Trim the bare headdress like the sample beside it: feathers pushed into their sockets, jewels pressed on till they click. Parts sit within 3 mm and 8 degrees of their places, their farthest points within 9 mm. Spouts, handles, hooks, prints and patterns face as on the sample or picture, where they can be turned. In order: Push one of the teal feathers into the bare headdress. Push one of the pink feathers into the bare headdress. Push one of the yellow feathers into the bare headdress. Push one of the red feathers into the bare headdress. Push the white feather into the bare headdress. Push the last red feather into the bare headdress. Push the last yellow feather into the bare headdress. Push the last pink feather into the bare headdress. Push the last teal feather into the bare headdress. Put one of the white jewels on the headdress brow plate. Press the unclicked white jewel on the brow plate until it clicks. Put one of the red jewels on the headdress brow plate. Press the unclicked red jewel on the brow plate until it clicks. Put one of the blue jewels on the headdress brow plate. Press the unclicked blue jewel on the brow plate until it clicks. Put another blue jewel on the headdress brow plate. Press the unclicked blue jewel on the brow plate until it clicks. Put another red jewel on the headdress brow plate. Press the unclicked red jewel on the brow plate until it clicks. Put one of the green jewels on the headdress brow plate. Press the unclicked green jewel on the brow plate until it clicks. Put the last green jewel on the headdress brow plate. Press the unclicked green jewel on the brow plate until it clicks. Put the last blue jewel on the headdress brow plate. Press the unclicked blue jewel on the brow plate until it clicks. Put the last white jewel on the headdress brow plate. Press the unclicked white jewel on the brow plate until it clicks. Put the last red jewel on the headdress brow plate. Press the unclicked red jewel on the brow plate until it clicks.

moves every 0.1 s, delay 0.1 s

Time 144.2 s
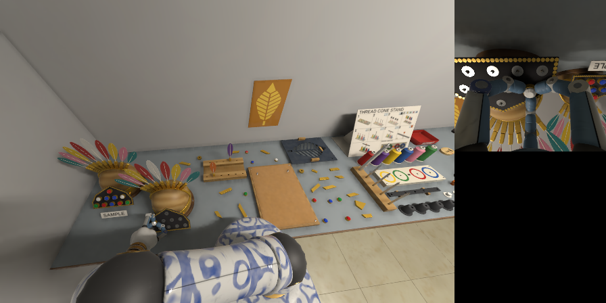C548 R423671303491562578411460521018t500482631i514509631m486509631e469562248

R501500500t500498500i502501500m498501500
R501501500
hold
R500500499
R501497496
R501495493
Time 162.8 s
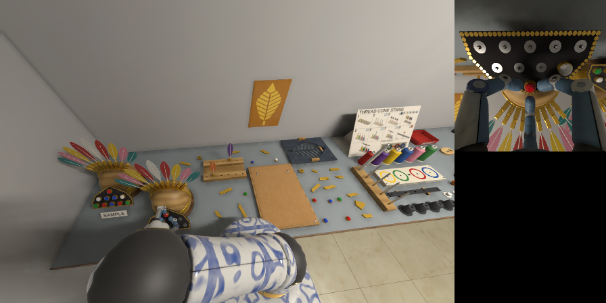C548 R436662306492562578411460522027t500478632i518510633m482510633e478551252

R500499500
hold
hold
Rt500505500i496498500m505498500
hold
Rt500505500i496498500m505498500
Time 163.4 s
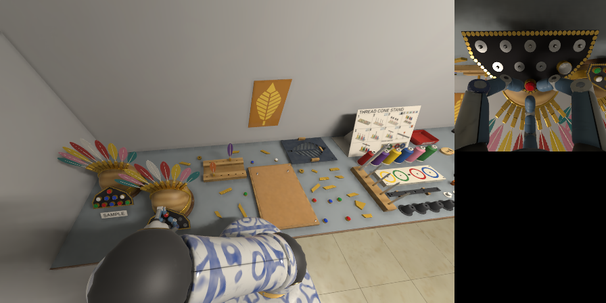C548 R436662306492562578411460522022t500481632i517510633m484510633e478551252

Rt500504500i496497500m504497500
Rt500504500i496498500m503498500
Rt500501499i496498498m504498498
Rt500510493i486492489m514492489
Rt500502499i497498498m503498498
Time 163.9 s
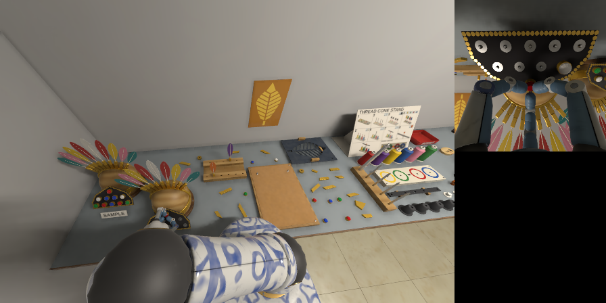C548 R436662306492562578411460522009t500486632i511506632m490506632e478551252

Rt500507496i491495494m509495494
Rt500497503i504503504m495503504
R499501502t500497503i504503504
R499503504
R500504506
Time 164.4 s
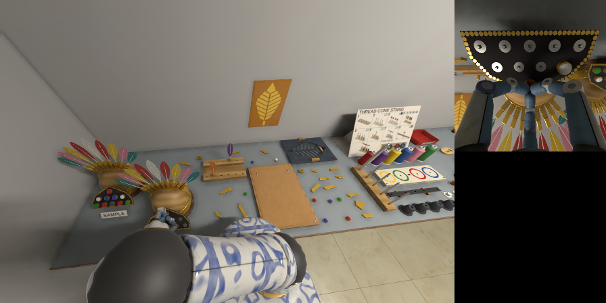C548 R436662307492562578411460522006t500488632i509505631m490505631e478551252

R500506508
R499508511i502501502m499501502
R499509513t500499502i503501503m499501503
R499510514t500501501i499499501m501500501
Rt500502501i498498501m502499501
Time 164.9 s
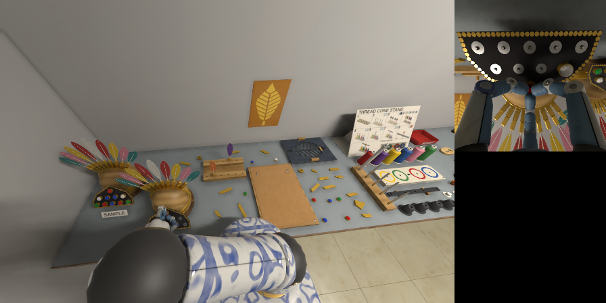C548 R435664309491561579411460521006t500488630i508506629m490506629e476552254

R498506510t500501501i499498501
R499502504
R499500501
R500500502m501499501
hold
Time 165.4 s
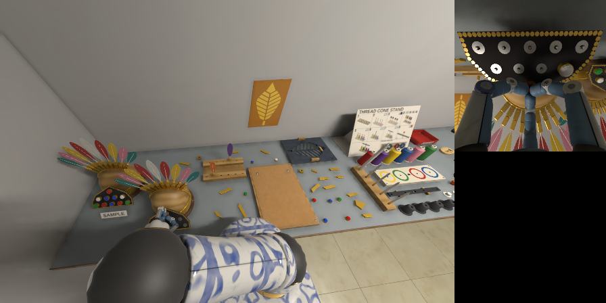C548 R436663307492562578411460522004t500488630i507504629m492505629e477552253

hold
R500498499
R502494495t500498501i503501501m497501501
R508488492497499499500t500492501i509505502m492505502
R515484491493498498500t500488502i513507503m488507503
R524483497489497497500t500490501i511506502
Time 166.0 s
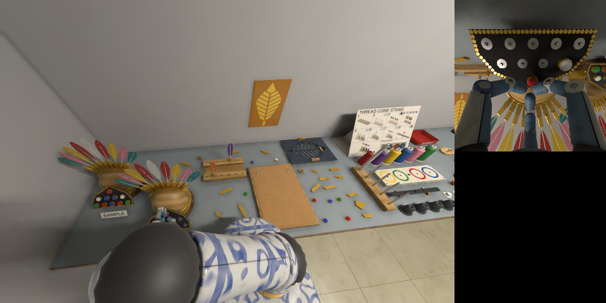C548 R438659305491564576410462522014t500484631i512507631m487507631e481549253

R531482504486496496500
R535483508484496496500
R537484510483496495500
R536486512482496495500
R536489513482496495500
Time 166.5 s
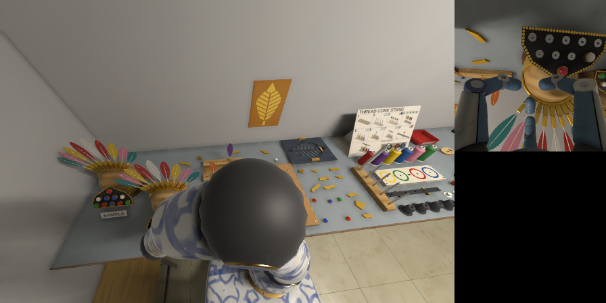C548 R456651306492584554406475524032t500476632i521512632m480512633e506533264

R536492514483495495500
R536494515483495495500
R536494516483496495500
R537495516484496496500
R540496517486496496500
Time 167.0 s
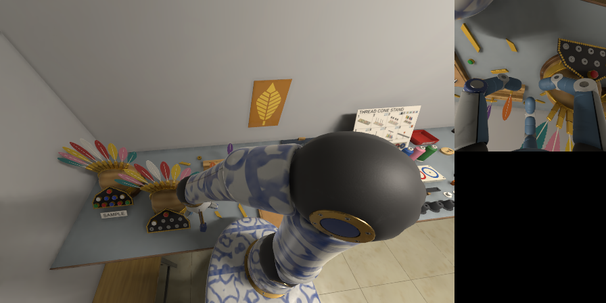C548 R476647314495597523403490521032t500476632i521512632m479512633e527529268

R543497519487496496500
R547498521489496497500
R549500521492497497500
R552501520494498497500
R552502520
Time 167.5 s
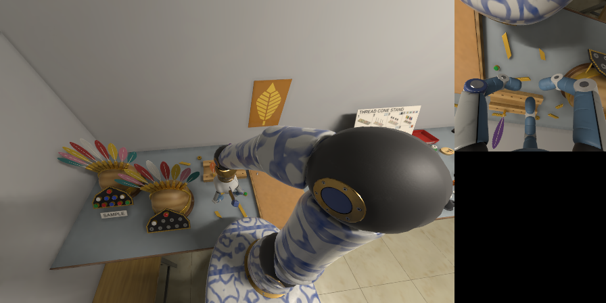C548 R501646324498600502401498517032t500476632i521512632m479512633e533529270

R552503519499499498500
R552504517
R552505515
R553507512
R553508509
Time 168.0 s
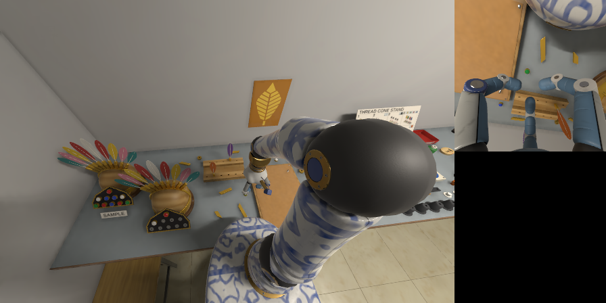C548 R530648333498600500401498516032t500476632i521512632m479512633e534529273

R554509507e489504521
R554511503
R553511499
R554512494
R552513491
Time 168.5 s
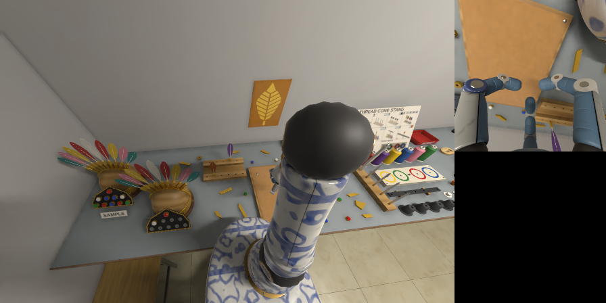C548 R559653334498600501401498516032t500476632i521512632m479512633e530531285

R551515488499500498500
R549515484
R548516482
R548517480
R545518478
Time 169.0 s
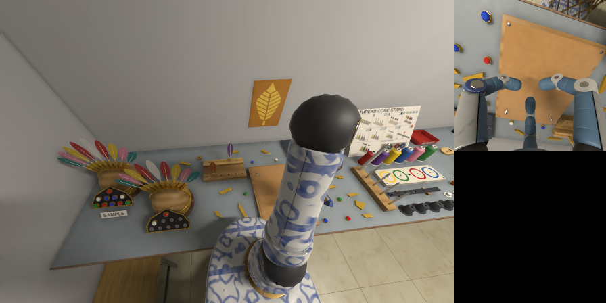C548 R587662326499600500401499516032t500476632i521512632m479512633e539536299

R543520476
R542522474e545512502
R540523475e549511492
R536523477e545512490
R530522481e539513490
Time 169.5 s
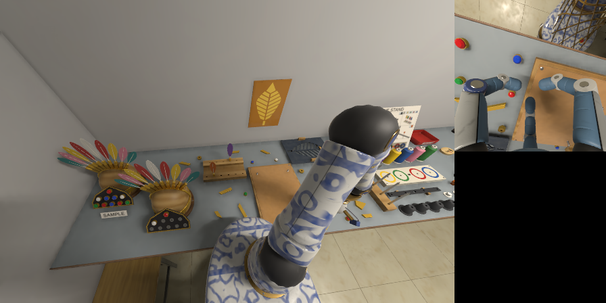C548 R610674313499600500401499516032t500476632i521512632m479512633e562543304

R519517488e527509492
R509510494500500499500e514505495
R503505497
hold
hold
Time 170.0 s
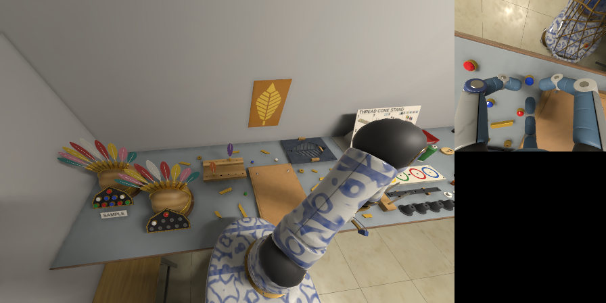C548 R617681308500600500401500516032t500476632i521512632m479512633e575548300

hold
R500504502
R501510503
R501516503e514509499
R500519502e517510497
R500517500e514509498
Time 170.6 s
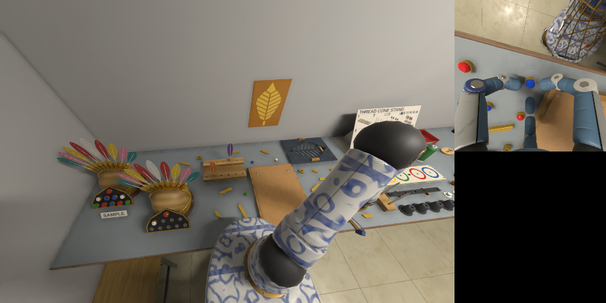C548 R617685309500600500401500516032t500476632i521512632m479512633e578551301

R500512500e511507498
R500508500e507504498
R500504500e505502498
hold
Rt500500501m499500501
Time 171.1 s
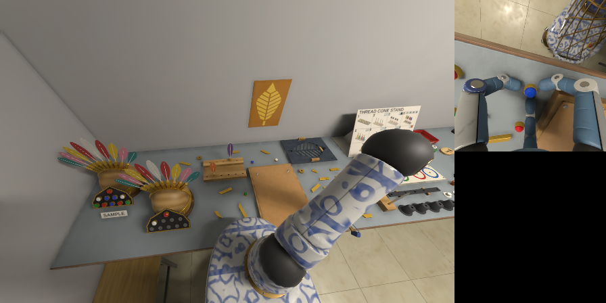C548 R617690310500600500401500516032t500476632i521512632m480512632e584554300

R500503500i500501501
Ri500501502
Rt500502501i498500501m501499501
R500502499t500504501i497498501m503498501
R500501499
R500501499t500504501i497498501m504498501
R500501499t500503500i496498500m504498500
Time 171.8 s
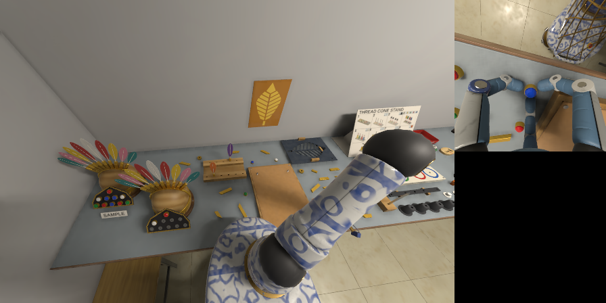C548 R617690309500600500401500516025t500480632i518511632m482511632e584554300

Rt500503500i496498500m504498500
Rt500503500i496498500m504497500
Rt500503500i501500500m501499500
Rt500500499i498499499m502499499
R500501500t500502498i495497497m505497497
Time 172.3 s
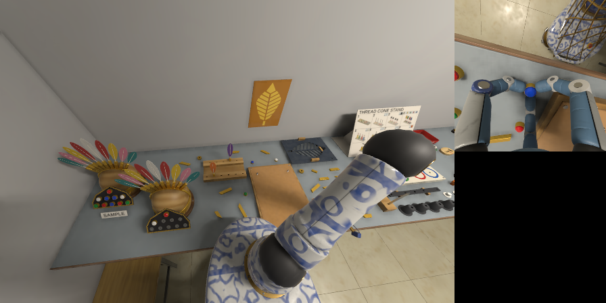C548 R617690309500600500401500516018t500484633i515509632m486509632e584554299

R500499500t500504496i491495494m508495494e501499495
R500496500t500505497i492495495e500497493
R498489500m507496495e495492493
R494482502m507496496e489486491
R485476506e481481491
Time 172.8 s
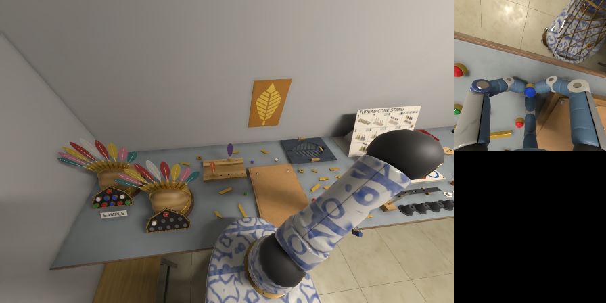C548 R617687309500600500401500516016t500483632i514508631m487508631e583552297

R475473509e472478494
R466474513e465478498
R459474517
R456476517
R455478517
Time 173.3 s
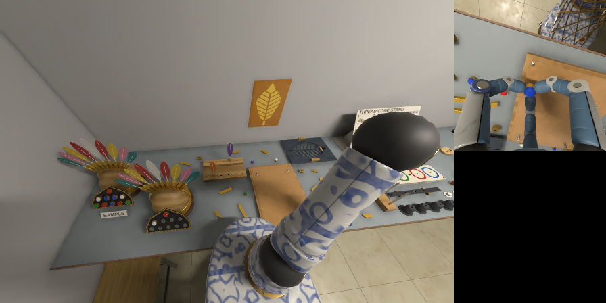C548 R599672316501600500401501516016t500483632i514508631m487508631e566541294

R455481516
R453483516
R453485516
R451485515
R451487513501500501500
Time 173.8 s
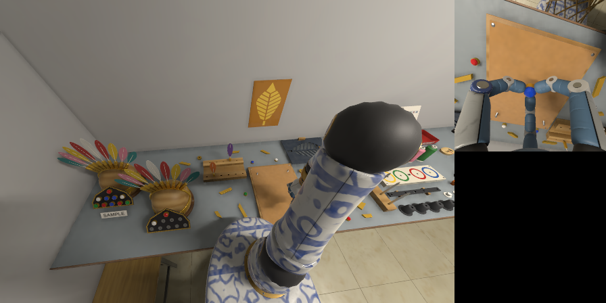C548 R574663325501600500401501516016t500483632i514508631m487508631e548533288

R450487512
R449488511
R449489509
R449491507
R447491505
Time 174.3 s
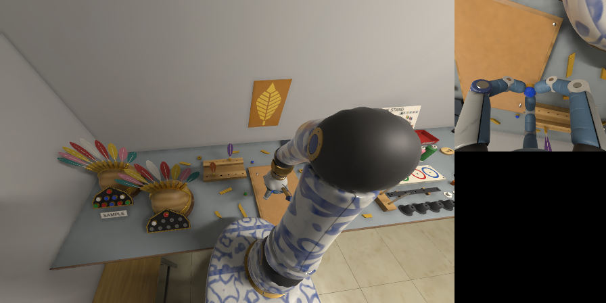C548 R546656330501600500401501516016t500483632i514508631m487508631e537530280

R447492503
R447493500
R447494498
R448495496500500502500
R447497493
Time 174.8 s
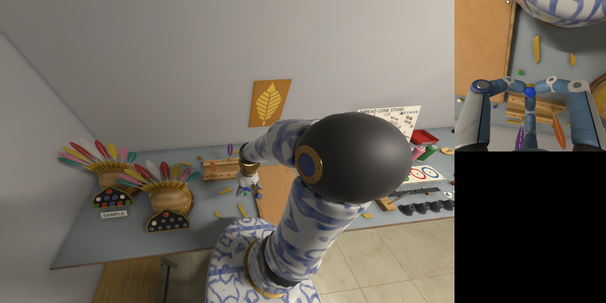C548 R517652330501600500401501516016t500483632i514508631m487508631e532529276

R448498490501500502500
R448499487503501503500
R449499485506501503500
R450500483508502503500
R451502481510503504500
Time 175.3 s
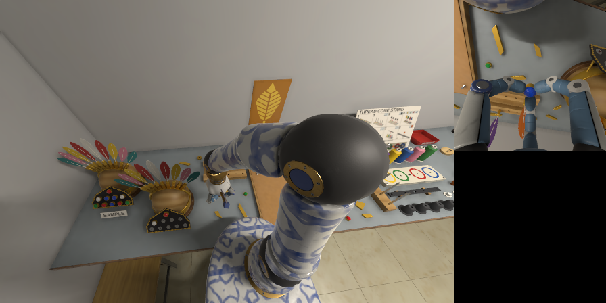C548 R489651323500600508402498517016t500483632i514508631m487508631e527530276

R455503481512503504500t500505497i494495497m506496497
R459504480513504504500
R462505480514504505500
R464505480516505506500
R464506479517505506500
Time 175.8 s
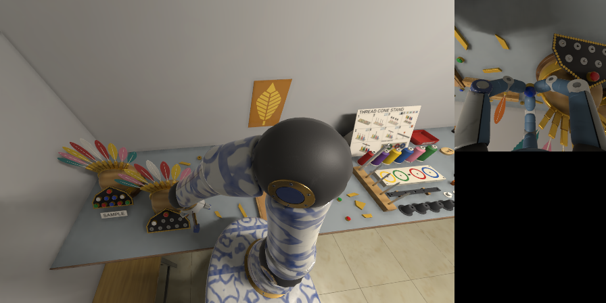C548 R466653313495594532403487522016t500483632i514507632m487507632e519531276

R464507479517505505500e461510498
R464509479517505505500
R464512478517505506500
R464514477517505506500
R466515478516504505500
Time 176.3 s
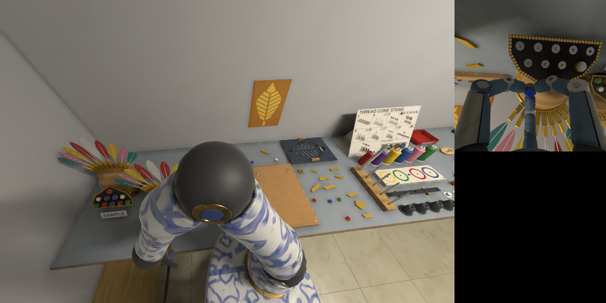C548 R446658303492578562407471524016t500483632i514507632m487507632e497538275

R470516482515504504500
R476515487512503504500i493496495m506496496
R483511494508502503500
R491507499504501501500
hold
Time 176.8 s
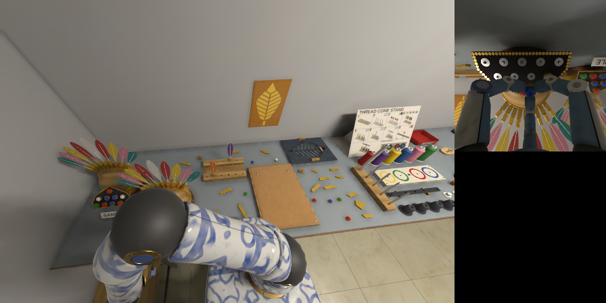C548 R433665296492562578411461522016t500483632i514507631m487507632e474554267

hold
hold
hold
R500503505
R499506509
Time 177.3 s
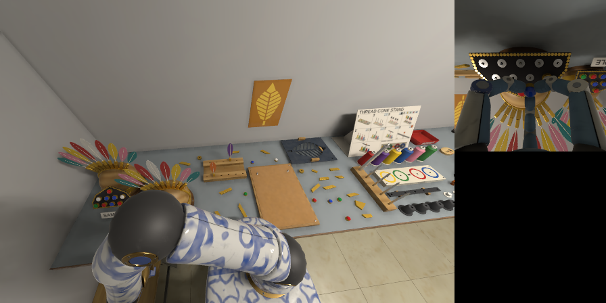C548 R432665296492562578411461522016t500483632i514507631m486507632e472555267

R499509512
R499510514
R499508512
R499506509
R500504505
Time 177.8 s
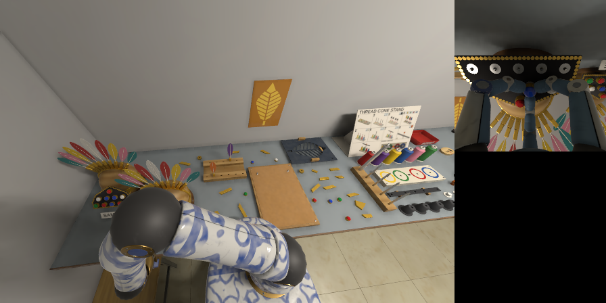C548 R432670303492562578411461522016t500483632i514507631m486507632e470558269

R500502502
hold
R500500501
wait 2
Rt500503499i497498498m503498498
R500500500t500501500i499500500m501500500
Rt500499500i501500500m499500500
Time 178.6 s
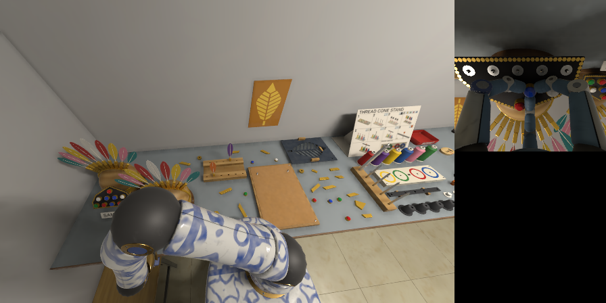C548 R431671304492562578411461522016t500483631i514508631m486507632e470559270

Rt500498500i501501500m499501500
Rt500497500i502501500m498501500
Rt500497500m498501500
Ri502501500
Rm498501500
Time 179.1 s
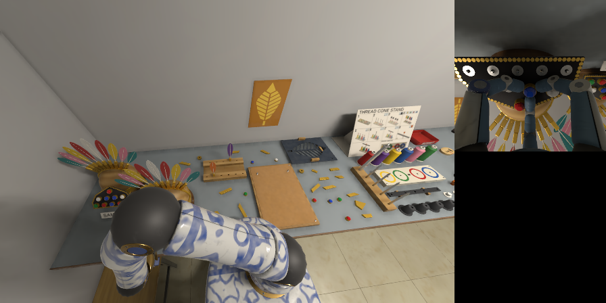C548 R431671304492562578411461522023t500480632i517509632m484509632e470559270

hold
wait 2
R501501499
hold
hold
R501498499
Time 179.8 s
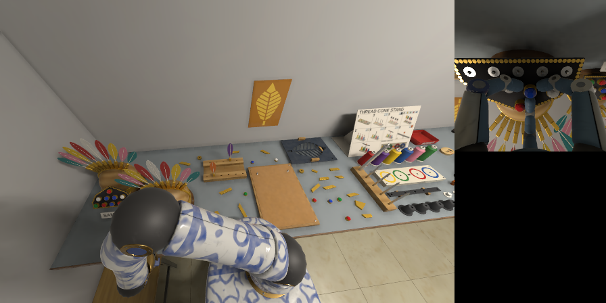C548 R432671303492562578411461522025t500479632i518510632m482510632e469559270

R501496496
R501495494
R501495493i501501500m499501500
R501495494
Rt500500501
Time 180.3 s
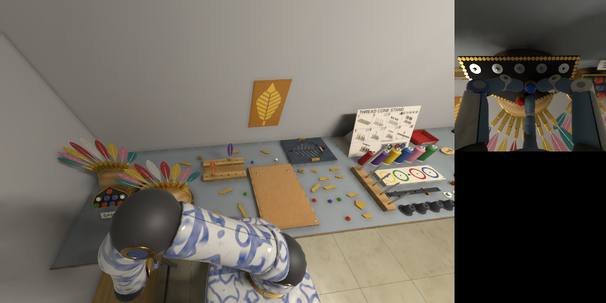C548 R432669301492562578411461522026t500479632i518510632m482510632e470558269

hold
R500500500
hold
Rt500505500i496498500m504498500
R500500500
R499500500t500505500m504498500
Rt500504500i496498500m504498500
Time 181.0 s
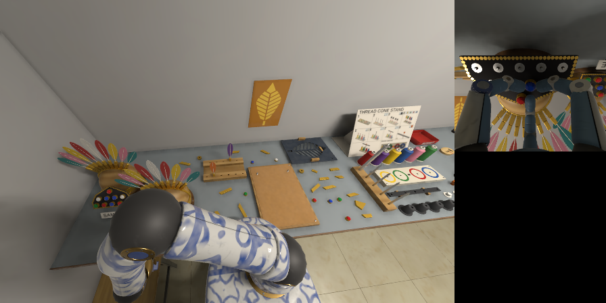C548 R432669300492562578411461522019t500483633i516509632m484509632e471558269

Rt500504500i496498500m504498500
Rt500501500i498499500m501499500
Rt500506496i492495494m509495494
Rt500501500i499499500m502499500
Rt500504497i494497496m506496496
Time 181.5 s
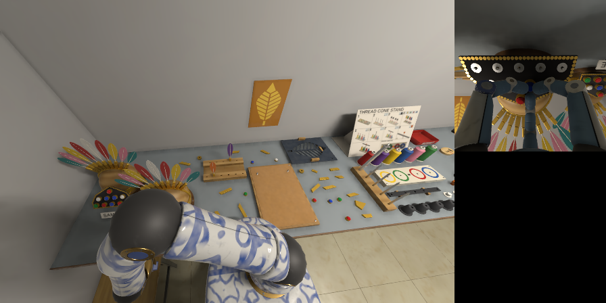C548 R432669300492562578411461522005t500489631i509505630m491505630e471558269

Rt500498502i502501503m497501503
R500501502
R500503504m497502503
R500505506
R500506508
R499508511t500499501m499501502
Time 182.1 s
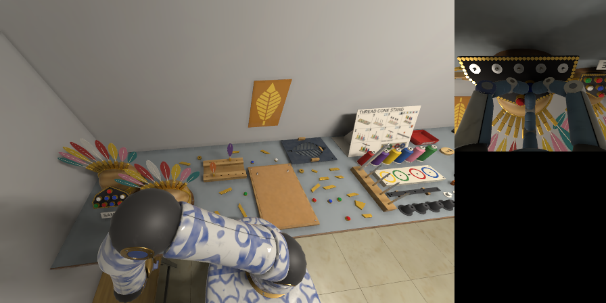C548 R432669301492562578411461522007t500489632i510506632m490506631e470558269

R498510513500500500500i501500501m498501503
R498510513i500500501m499501503
R498510513t500501501i497498499m502499501
R499507509
R499503504
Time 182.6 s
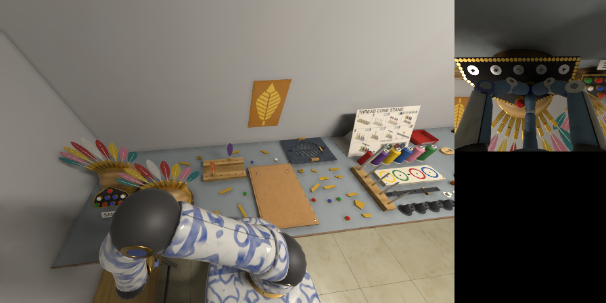C548 R431670303491561578411460521007t500488629i510507630m490506628e469559270

R500501501
R500501502
R500501503t500502500
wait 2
R500498500t500501500i499499500
R502495496t500499500i501500500
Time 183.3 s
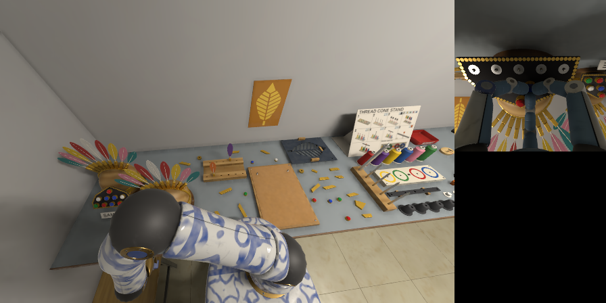C548 R432670302492562578411461521006t500488631i510506631m491505630e470558269

R509491494497500500500m499501500
R517488495493500499500t500492501i507504501m493504501
R527490505488500498500t500489502i510506502m489506502
R535493515484500498500t500490501m490506502
R540494520482500498500i506503501
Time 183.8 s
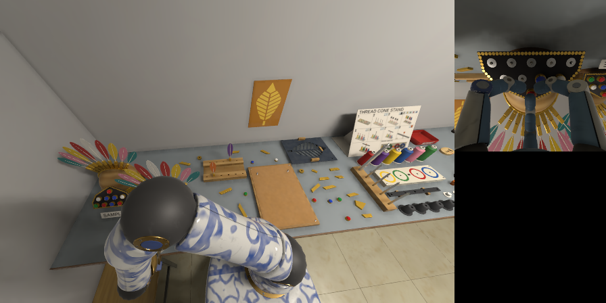C548 R439665300492569572410464525018t500482632i515509631m486508631e479550272

R541495522482500498500t500498500m497502501
R542497522482501497500
R543498522481501497500m499500500
R541498522481500497500m499500500
R542499522482500497500
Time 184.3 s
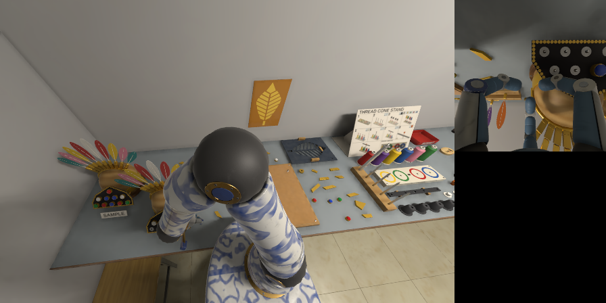C548 R462664311495590544409478536031t500476632i520512632m480512632e504536280

R542500522483500498500
R543500521484500498500
R546500520486500498500
R549501520488500498500
R552501520490500498500
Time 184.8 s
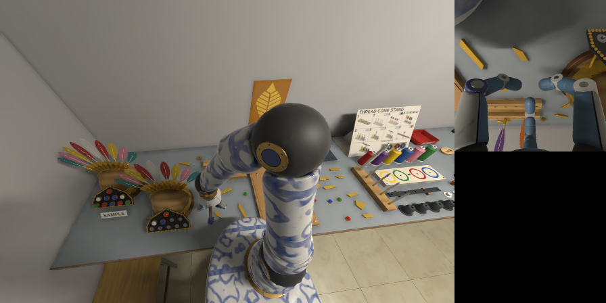C548 R486664321498599514409493540031t500476632i521512632m479512632e522533287

R553501519492500498500
R553502516495499498500
R554502515497499499500
R553502514499500499500
R554503512
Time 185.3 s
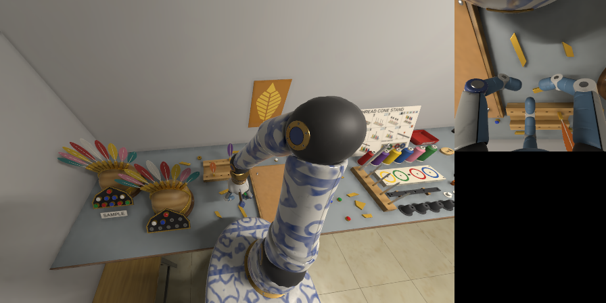C548 R514665331499600500409499541031t500476632i521512632m479512632e535533292

R555503511
R555503509
R555503508
R555503506
R555504505500500498500
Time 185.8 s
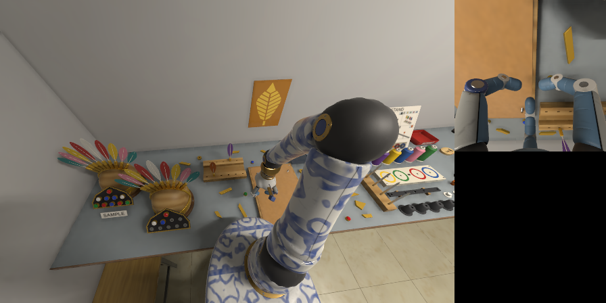C548 R544666337499600500409499541031t500476632i521512632m479512632e547535293

R555504503
R555504502e528508500
R556505500
R555505499
R554505498
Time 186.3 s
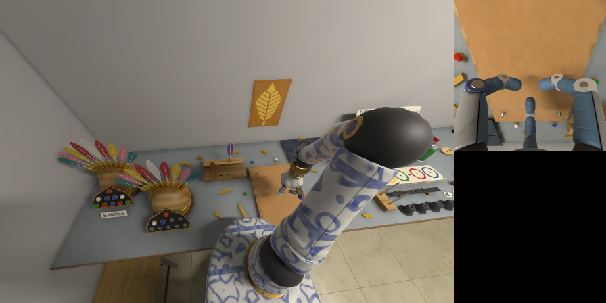C548 R574669338499600500409499541031t500476632i521512632m479512632e562539294

R554506497
R554507497
R554507496
R554508495
R553508494
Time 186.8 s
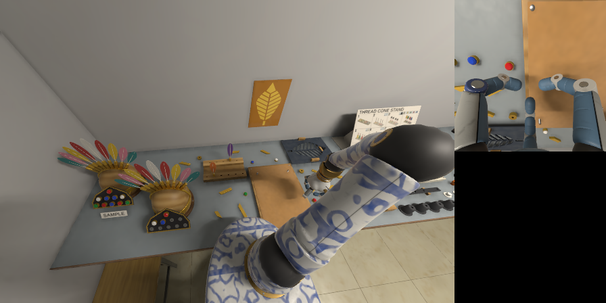C548 R604672337499600500409499541031t500476632i521512632m479512632e579546292

R552509494499500499500
R547512495
R538513496
R524511497
R511508499
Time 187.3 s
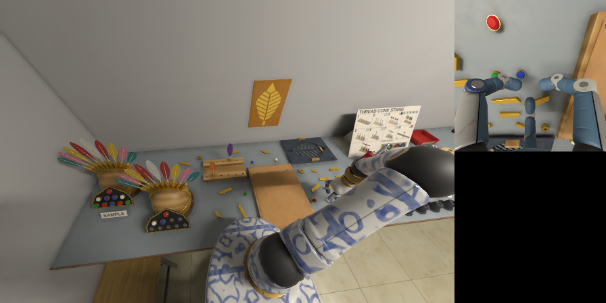C548 R630678334499600500409499541031t500476632i521512632m479512632e593558291

R503504500
R500501500
R500500500
hold
R500501500
R500505500
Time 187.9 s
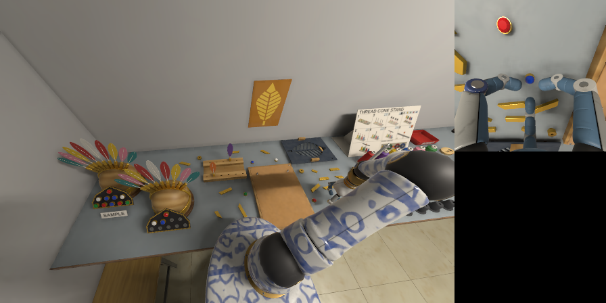C548 R634681334500600500409500541031t500476632i521512632m479512632e595560291

R501509500
R501515500
R501518500
R500516500
R500512500
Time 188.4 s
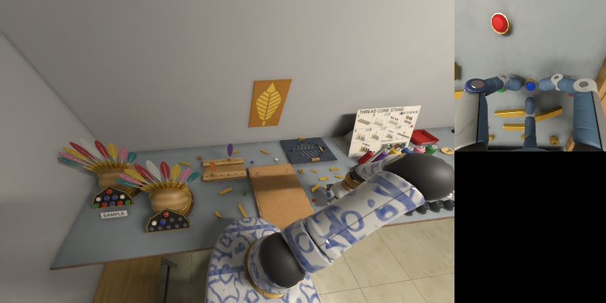C548 R634687334500600500409500541031t500476632i521512632m479512632e597564293

R500508500
R500504500
hold
hold
Rt500505501i497498501m503498501
R500501499
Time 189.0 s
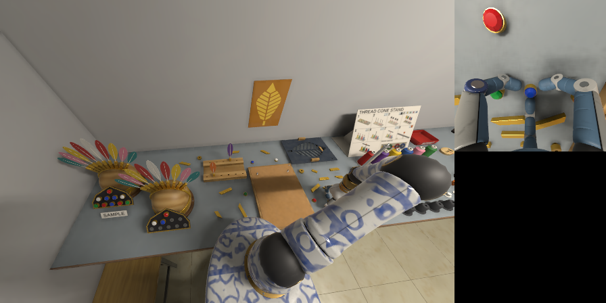C548 R634690334500600500409500541031t500477632i521512632m480512632e598566294

Ri496498501m504498501
R500501500t500503500i496498500m504498500
R500501500t500503500i496498500m504498500
Rt500503500i496498500m504498500
Rt500503500i500500501m500500501
Rt500500499i498499499m502499499
